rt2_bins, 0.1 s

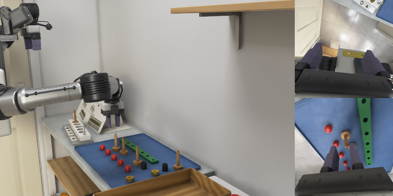R 498 -262 128, 0 0 -100, 96 -28 0, 28. L 309 140 468, 0 0 -100, 0 -100 0, 94. Base. Camera -292 -1592 596, 58 78 -22, 80 -60 -3

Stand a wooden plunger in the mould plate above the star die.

0 128 125 124 128 128 128 180 128 128 128 128 128 128 0 128 128 128
